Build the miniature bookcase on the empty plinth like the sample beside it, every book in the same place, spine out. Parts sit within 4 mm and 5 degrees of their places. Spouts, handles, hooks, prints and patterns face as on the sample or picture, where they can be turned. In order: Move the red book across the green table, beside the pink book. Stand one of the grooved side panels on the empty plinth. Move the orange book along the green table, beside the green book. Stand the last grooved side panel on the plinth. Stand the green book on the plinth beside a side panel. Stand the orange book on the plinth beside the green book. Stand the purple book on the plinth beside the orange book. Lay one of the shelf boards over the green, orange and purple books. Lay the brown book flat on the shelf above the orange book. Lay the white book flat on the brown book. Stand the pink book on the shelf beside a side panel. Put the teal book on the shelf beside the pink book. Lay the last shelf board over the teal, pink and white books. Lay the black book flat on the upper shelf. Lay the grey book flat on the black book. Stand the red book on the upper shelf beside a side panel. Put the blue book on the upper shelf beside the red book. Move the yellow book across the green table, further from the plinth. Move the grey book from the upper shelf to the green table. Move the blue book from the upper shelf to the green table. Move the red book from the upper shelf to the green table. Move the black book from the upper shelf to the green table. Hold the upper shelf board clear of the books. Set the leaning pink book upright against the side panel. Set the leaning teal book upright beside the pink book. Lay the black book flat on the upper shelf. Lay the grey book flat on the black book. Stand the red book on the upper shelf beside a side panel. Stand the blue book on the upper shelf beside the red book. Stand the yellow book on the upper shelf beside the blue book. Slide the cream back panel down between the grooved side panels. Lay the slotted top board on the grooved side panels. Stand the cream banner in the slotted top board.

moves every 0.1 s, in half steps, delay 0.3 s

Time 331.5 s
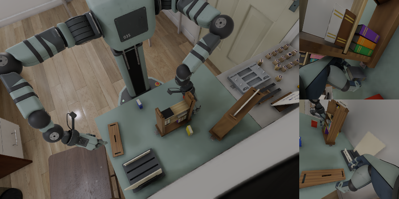C563 R426687295515595526589499454037t513505605i513573605m505536562r491534555e363608345 L542713342525596510463500593028t513489604i513433605m505464562r492466556e561623389

Lt500493499i501507499m500500498r500500498
Lt500488499i501512498m500500497
Lt501487498r500500497
Lt501486498i502514497m500500497
Li502514497m500500497r500500498
L501496503r500500498
L500486504m500500497r500500498
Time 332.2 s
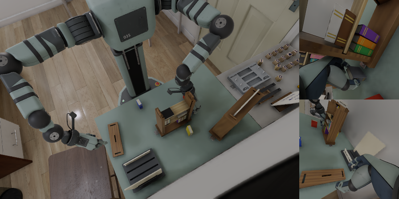C563 R426687295515595526589499454037t513505605i513573605m505536562r491534555e363608345 L542713342525596510463500593023t513486604i512437605m505464560r492466553e561623389

L496472507
L482458522496498507500m500500497r500500498
L466446541492494516500e504452502
L453436557492492525500e495418502
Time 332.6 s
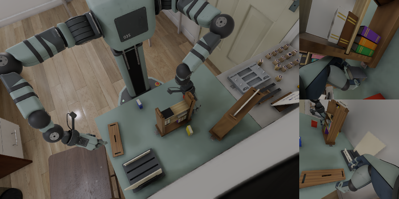C563 R426687295515595526589499454037t513505605i513573605m505536562r491534555e363608345 L542711342525596510463500593023t513486604i513437605m505463556r492466551e561622389

L444432566493490530500m500499499r500499498e494410508
L441430553492486537500e502432519
L439428532490482537500e509452522
L436424503483476538500e490446511
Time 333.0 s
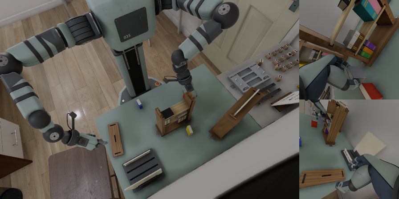C563 R426687295515595527589499454037t513505605i513573605m505536562r491534555e363609345 L534701349514599506459500591023t513486604i513437605m505464554r492466549e561610390

L435420478476472537500m500499499r500499499e465432498
L439422453473478535500
L447426432474490534500
L470438415477506531500
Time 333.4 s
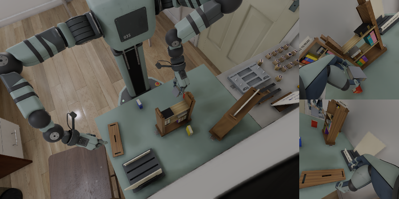C563 R426687295515595526589499454037t513505605i513573605m505536562r491534555e363608345 L518683354482598493446496584023t513486604i513437605m505463553r492465548e560597393

L491448403478518525500
L503468411482520518500
L503486425486518513500
L499504450492512507500
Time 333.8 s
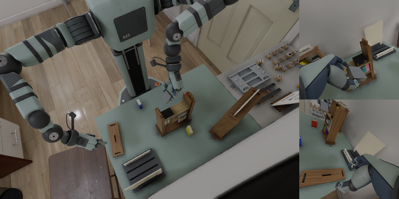C563 R426687295515595526589499454037t513505605i513573605m505536562r491534555e363608345 L507668337460588476444497583024t513486604i513437605m505462552r492464547e561591397

L497514476
L497510492
hold
Lt502486498
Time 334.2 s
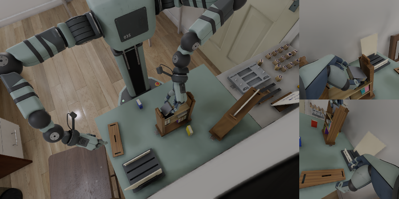C563 R426687295515595526589499454037t513505605i513573605m505536562r491534555e363608345 L507665323451583474453500588024t513486604i513437605m505462552r492464547e567599400

hold
hold
L501500503
hold
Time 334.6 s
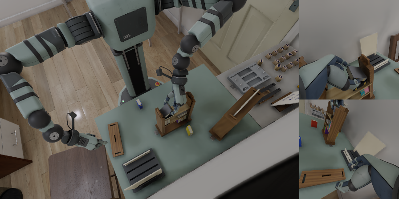C563 R426687295515595526589499454037t513505605i513573605m505536562r491534555e363608345 L507666322450583474454501589024t513486604i513437605m505462552r492464547e567600399

hold
L499504502499502502500
L498512499501504503500
R501498503 L500516500
L503518504
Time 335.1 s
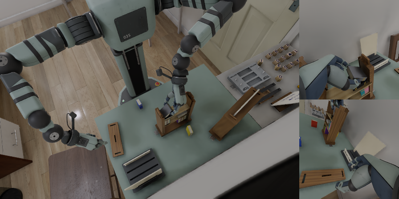C563 R426687295515595526589499454037t513505605i513573605m505536562r491534555e363608345 L507667322450583474454501589024t514486605i513437605m505462552r492464547e567600399

L506518505
L508518506
L506520505
L504518505e504520500
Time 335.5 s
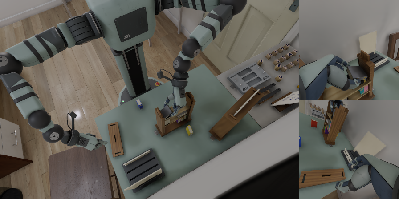C563 R426687295515595526589499454037t513505605i513573605m505536562r491534555e363608345 L507671322449582475455500589024t514486605i513437605m505462552r492464547e567603399

L503510504
hold
hold
hold
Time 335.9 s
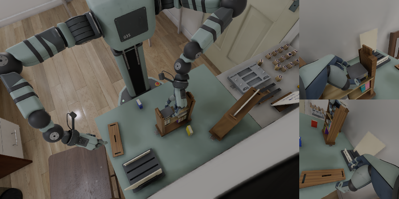C563 R426687295515595526589499454037t513505605i513573605m505536562r491534555e363608345 L508674322449582475455500589024t514486605i513438605m505462552r492464547e569606399

hold
Lt500493499i500506499
Lt499500500i500501500
Lt500501500i500499500
hold
Lt500501500i500499500
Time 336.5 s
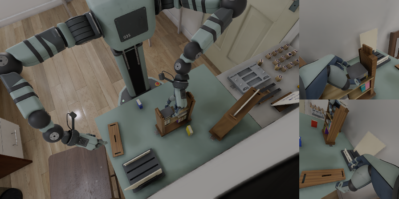C563 R426687295515595526589499454037t513505605i513573605m505536562r491534555e363608345 L508674322449582475455500589024t514486605i513437605m505462552r492464547e569607399

Lt500501500i500499500
Lt500505500i500495500
Lt499507500i500492500m500501504r500501504
Li500492500m500502506
Lm500500506r500500505
Lm500500505r500501505
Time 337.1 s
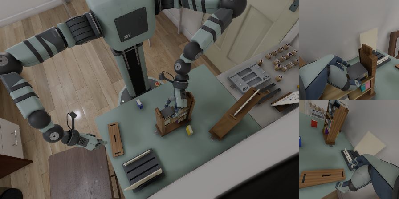C563 R426687295515595526589499454037t513505605i513573605m505536562r491534555e363608345 L508675322449582475455500589030t514490605i513433605m505462552r492464547e569607399

Lm500500504
R505498507 L501492503m500501503r500501503
R515500514 L503480504
R532504525496502498500 L511466510500502500500m500500501
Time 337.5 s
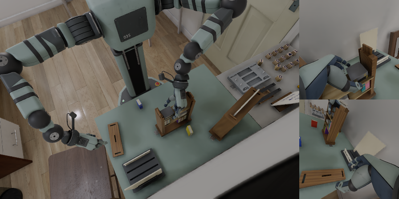C563 R426687295515595526589499454037t513505605i513573605m505536562r491534555e363608345 L508675322449582475455500589038t513495605i513427605m505463559r492465552e569607399

R551510540495504497500 L521456520498504499500
R571512554493506496500 L538442531499508497500
R586514564492508494500 L559432544501514494500
R594516571492508494500e517506480 L573428555500516491500
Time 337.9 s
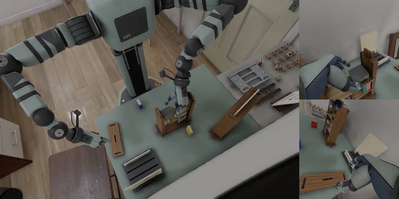C563 R431688299516595525588497453037t513505605i513573605m505536562r491534555e362609345 L509669323449582475456500590038t513495605i513427605m505463562r492466555e569604401

R596516572492510494500 L581436562500518491500
R598514568492510494500 L586458564501520489500e534508605
R600514567494512495500 L592488570501522489500
R599514566495512497500 L590520571500520491500
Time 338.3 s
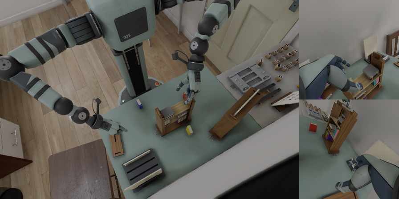C563 R450692312521596519585491448037t513505605i513573605m505536562r491534555e364610343 L523655333451585480465502594038t513495605i513427605m505463562r492466555e577597417

R597512565495514497500 L584548568500518491500
R597512565497516496500 L582562564501518489500
R599510565499516497500e637518456 L581568562501520489500
R601508561500518500500e650514471 L581566562501520489500
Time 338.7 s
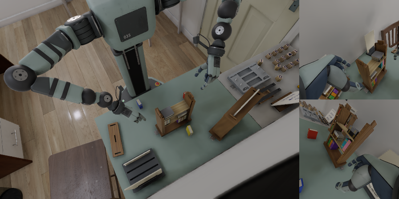C563 R473696327525596513580487442037t513505605i513573605m505536562r491534555e380610331 L542655348455588487480504598038t513495605i513427605m505463562r492466555e583602441

R602506559502520501500 L583564561501518489500
R601500557506522501500 L584562559501518489500
R600496551508524502500 L581556557503518490500
R598494550510526503500 L575550554504518488500
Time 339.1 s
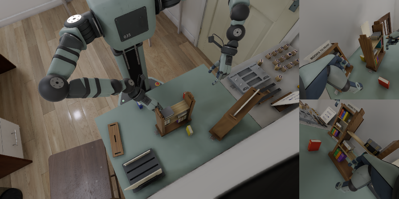C563 R495698341528596510571486431037t513505605i513573605m505536562r491534555e410613322 L561670362460592494495504600038t513495605i513427605m505463562r492466555e584611456

R594494548512526504500 L567544545503516490500
R589500546512526504500 L553536536502512492500
R573512537510522503500 L535524525504508493500
R551522528507516504500 L520512515
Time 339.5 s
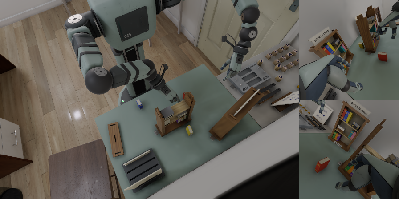C563 R518698353528595512558493419037t513505605i513573605m505536562r491534555e446615327 L579683375466594500508503600038t513495605i513427605m505463562r492466555e583615462

R526524515504508502500 L506502505501502498500
R506520505e509522509
R497510501
hold
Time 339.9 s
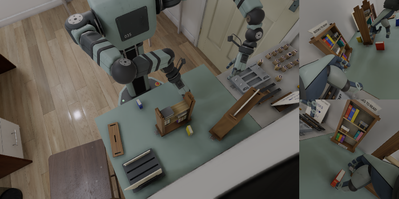C563 R533701361527595514546500411037t513505605i513573605m505536562r491534555e465620340 L587688380470595503513501599038t513495605i513427605m505463562r492466555e583615461

hold
hold
hold
R497500501
hold
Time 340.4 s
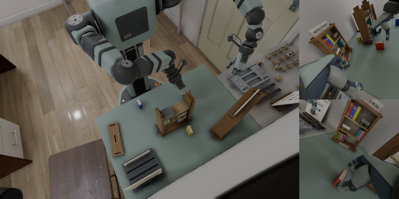C563 R533703361527595514546500411037t513505605i513573605m505536562r491534555e466623341 L587688379470595504514501599038t513495605i513427605m505463562r492466555e583616461

hold
hold
hold
R496498500 L496498500
R494500499 L494496499
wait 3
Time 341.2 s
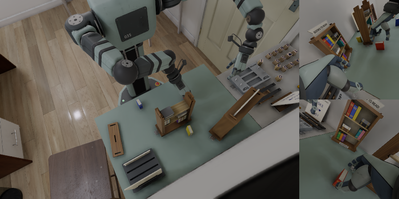C563 R533703361527595514546500411037t513505605i513573605m505536562r491534555e466623341 L587688379470595504514501599038t513495605i513427605m505463562r492466555e583616461

R497504501
R497512501
R497522501500502500500
R497528501
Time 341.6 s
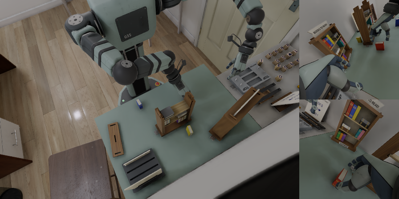C563 R533703360527595514546500411037t513505605i513573605m505536562r491534555e466623340 L586688379470595504514501599038t513495605i513427605m505463562r492466555e583616461

R498524499
R496516498
hold
R497500501
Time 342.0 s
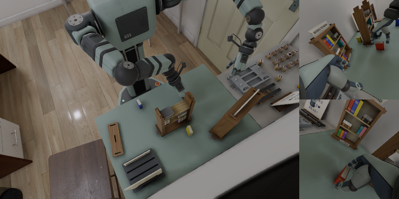C563 R533708360527595514545500411037t513505605i513573605m505536562r491534555e466626341 L586688379470595504514501599038t513495605i513427605m505463562r492466555e583616461

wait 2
Rt500503500i500495500
Rt500504500i500494500
Rt500504500i500494500
Rt500504500i500495500
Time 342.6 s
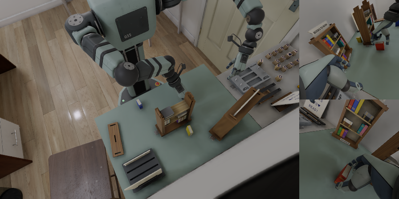C563 R533710360527595514545500411037t513505605i513573605m505536562r491534555e466627341 L586688379470595504514501599038t513495605i513427605m505463562r492466555e583616461

Rt500504500i500495500
Rt500504500i500495500
Rt500504500i500495500
Rt500504500i500499500
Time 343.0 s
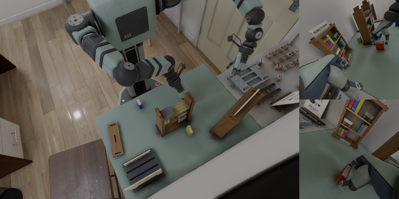C563 R533710360527595514545500411029t513510605i513566605m505536562r491534555e466627341 L586688379470595504514501599038t513495605i513427605m505463562r492466555e583616461

Ri500497500
Rt500508499i501492499m500500498r500500498
Rt500512498i501487498m500500497
Rr500500497
Rt500514498i501486497m500500497
Rt501514498m500500497r500500498
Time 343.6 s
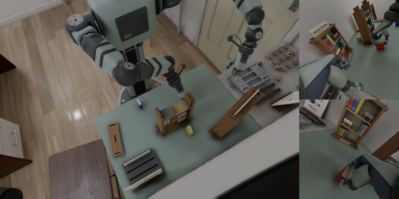C563 R533710360527595514545500411024t513513605i513563605m505536562r491534555e466627341 L586688379470595504514501599038t513495605i513427605m505463562r492466555e583616461

R497492501r500500498
R496478500m500500497r500500498
R488456496498500495500
R476434490497500492500m500500498r500500498 L496498503
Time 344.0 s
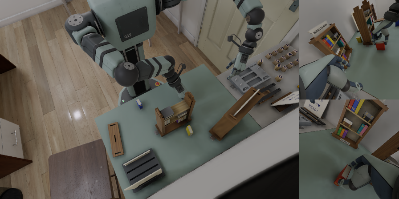C563 R533710360527595514545500411023t513513605i512562605m505536557r492534552e466627341 L586688379470595504514501599038t513495605i513427605m505463562r492466555e583616461

R464412482495500488500e465452471
R454398476493500487500m500501498r500501498e463432472
R447388473492500485500e461388484
R446388470492500485500e451380491
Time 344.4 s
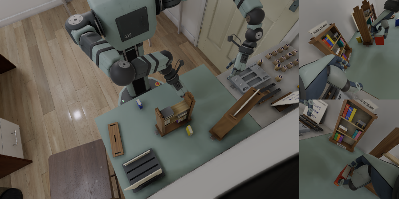C563 R530699358531594513545497411023t513513605i512562605m505536555r492534550e464621338 L586688379470595504514501599038t513495605i513427605m505463562r492466555e583616461

R452394466495500488500e430408484
R460402459496498494500m500501499r500501499
R476424450501498503500
R500454444506500510500
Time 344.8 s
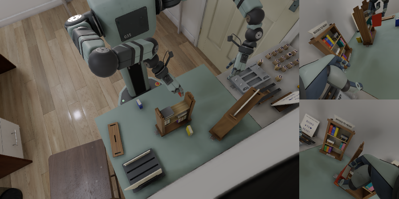C563 R521678352541591508545488411024t513513605i512562605m505537553r491535548e454600334 L586688379470595504514501599038t513495605i513427605m505463562r492466555e583615461

R521484441509500518500
R535508441509500522500
R535520453509500518500
R524524474
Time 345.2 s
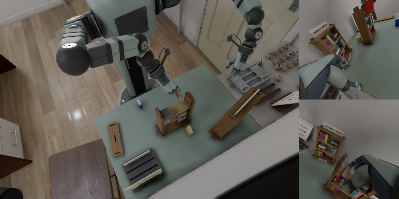C563 R517661340538592510546490412024t513513605i512562605m505538552r491536547e437590330 L586687379470595504514501599038t513495605i513427605m505463562r492466555e583616461

R510518489501500503500
R499508497
hold
hold
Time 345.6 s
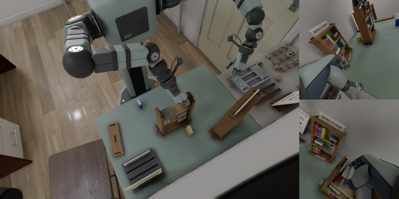C563 R524666332528595514546500411024t513513605i512562605m505538552r491536547e439593329 L586688379470595504514501599038t513495605i513427605m505463562r492466555e583616461

hold
hold
hold
R503500504
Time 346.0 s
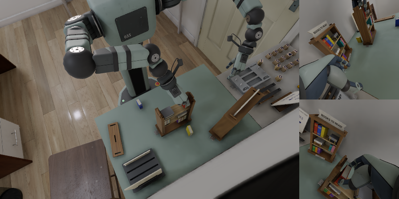C563 R523666331528595514546500411024t513513605i512562605m505538552r491536547e440594329 L586688379470595504514501599038t513495605i513427605m505463562r492466555e583616461

R507502504498498499500
R508506502
R506508501
hold
hold
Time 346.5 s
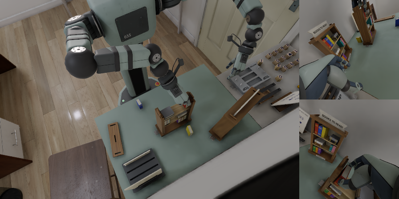C563 R524667332528595514547500412024t513513605i512562605m505538552r491536547e441594330 L586688379470595504514501599038t513495605i513427605m505463562r492466555e583616461

hold
L497498501
hold
hold
Rt500510498i501490498
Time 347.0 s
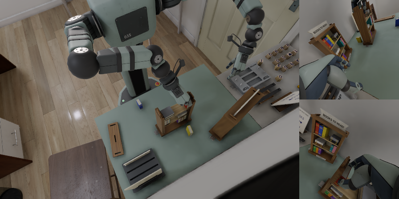C563 R526668332528595514547499412024t513513605i512562605m505538552r491536547e442595330 L586688379470595504514501599038t513495605i513427605m505463562r492466555e583616461

Rt500503500i500496500
Rt500499500i500501500
hold
Rt500499500i500501500
Ri500501500
Rt500497500i500503500
Rt500494500i500507500m500499503r500499502
Rt500493500i500509500m500499505r500499504
Rt500495500i501507500r500499505
Rt500498500m500500505r500499505
Rm500500505r500499504
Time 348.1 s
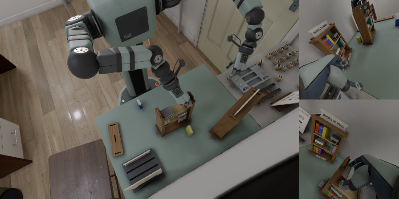C563 R526668332528595514547499412031t513509605i512567605m505538553r491535548e442595330 L586688379470595504514501599038t513495605i513427605m505463562r492466555e583616461

hold
R497488501m500500503r500500502e496502498
R493476501
R480468499500498500500
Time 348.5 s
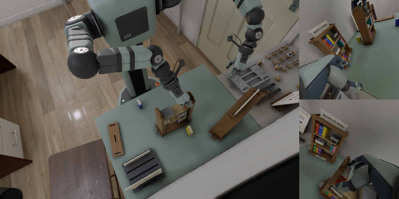C563 R526668332528595514547499412038t512505605i513573605m505537559r492534554e442595330 L586688379470595504514501599038t513495605i513427605m505463562r492466555e583616461

R465464498500496500500
R438464498501492498500
R414464496499488497500
R395464494500484500500
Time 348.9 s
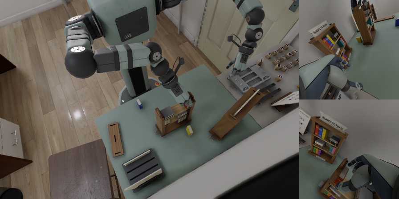C563 R524664332528595514548499412038t513505605i513574605m505537562r492534555e439593330 L586688379470595504514501599038t513495605i513427605m505463562r492466555e583616461

R387468492501482503500e366506494
R383476487499480502500e357524503
R384488481499480502500
R385502475499478502500
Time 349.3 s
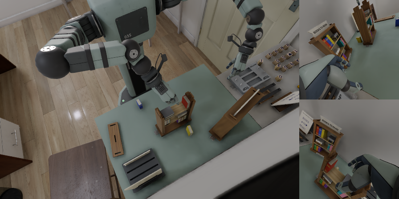C563 R510657331528595516554498416038t513505605i513574605m505537562r492534556e419589327 L586688379470595504514501599038t513495605i513427605m505463562r492466555e583616461

R387514471501478503500
R388526465501478503500
R392536460499478502500
R399546455499480502500
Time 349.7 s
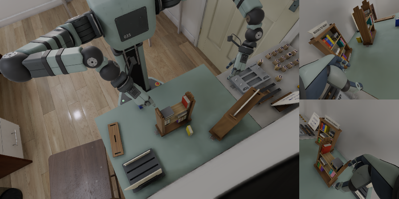C563 R482653326523595519567498426038t513505605i513574605m505537562r492534556e387596331 L586688379470595504514501599038t513495605i513427605m505463562r492466555e583615461

R406554452499482502500
R411558450500484500500
R413562446500484500500
R417562446500484500500
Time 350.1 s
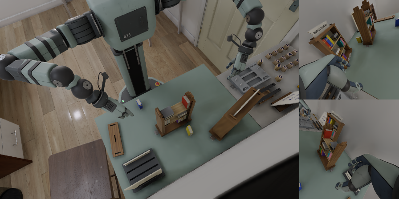C563 R461660319519596522577499436038t513505605i513574605m505537562r492534556e365609343 L586688379470595504514501599038t513495605i513427605m505463562r492466555e583615461

R420566445500486500500
R433560452500490500500
R446550461500492500500
R462534474500494500500
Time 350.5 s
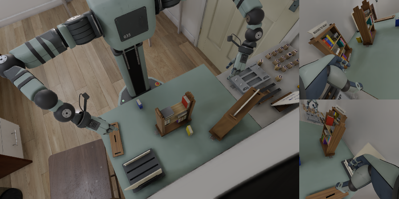C563 R439675305516595525585499448038t513505605i513574605m505537562r492534556e359616349 L586688379470595504514501599038t513495605i513427605m505463562r492466555e583615461

R477520484500496500500
R489508495
hold
hold
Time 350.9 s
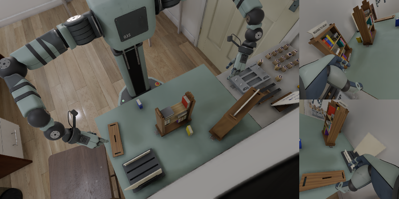C563 R428685297515595526588499453038t513505605i513574605m505537562r492534556e360617347 L586688379470595504514501599038t513495605i513427605m505463562r492466555e583615461

hold
hold
R502498501
R504498502
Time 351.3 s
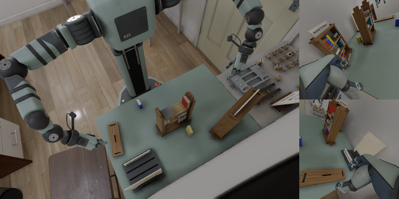C563 R426687295515595527589499454038t513505605i513574605m505537562r492534556e361617346 L586688379470595504514501599038t513495605i513427605m505463562r492466555e583615461

hold
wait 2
B500496500
B500486500
R496500500 B500472501
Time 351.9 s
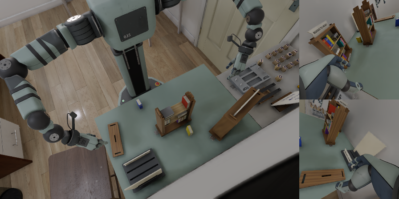C563 R426687295515595527589499454038t513505605i513574605m505537562r492534556e361617346 L586688379470595504514501599038t513495605i513427605m505463562r492466555e583615461

B500459502
B501450502
B501446502
B500444502
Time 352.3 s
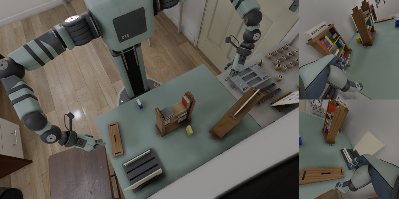C563 R423686293514595526589500454038t513505605i513574605m505537562r492534556e356617343 L582688377469595503514501599038t513495605i513427605m505463562r492466555e578615458

B500449503
B501459502
B500470501
B500484500
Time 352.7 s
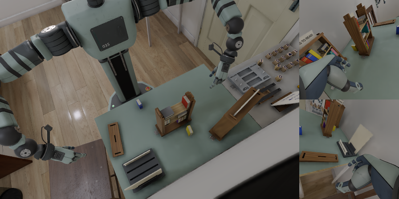C563 R401687281515595527589499455038t513505605i513574605m505537562r492534556e336617331 L560687366470595504513500599038t513495605i513427605m505463562r492466555e557615448

hold
hold
hold
hold
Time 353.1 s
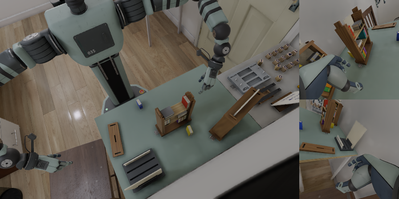C563 R389687274515595527589499455038t513505605i513574605m505537562r492534556e324617324 L547687360470595503513500599038t513495605i513427605m505463562r492466555e544615442

hold
hold
hold
hold
